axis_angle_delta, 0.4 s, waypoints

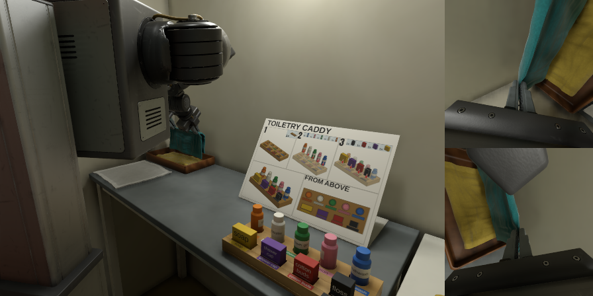R 720 -62 972, 72 -11 -69, 60 -40 69, 4. L 816 89 971, 71 -11 -69, -61 40 -69, 4. Camera -442 -410 1219, 95 18 -27, 19 -98 -1

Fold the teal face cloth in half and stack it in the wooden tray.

right position: 2.4 -0.4 -1.2; rotation: -0.53 -0.85 0.01 4.1; gripper: 0.5
left position: 2.5 -0.4 -1.1; rotation: -0.49 -0.87 -0.02 4.7; gripper: 0.5
